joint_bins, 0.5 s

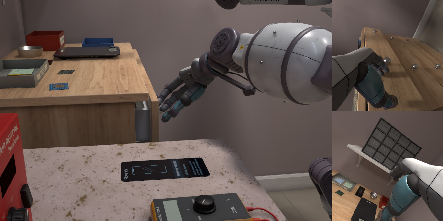R joints 113 57 -24 124 -123 99 -139, 673 -317 1266, 48 0 -88, 88 0 48, 119, tips 21 -14 152, 30 130 154, 6 130 155. L joints 103 49 -82 120 44 -40 -24, 735 27 774, 70 -1 -71, 2 100 0, 72, tips 21 -11 153, 30 -104 155, 6 -104 155. Torso joints 288. Camera 868 930 1083, -14 -94 -32, -99 15 0

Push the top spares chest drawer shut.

128 128 128 128 128 128 128 255 128 128 128 128 128 128 128 128 128 135 123 123 114 138 135 120 157 128 128 128 128 128 128 127 127 128 128
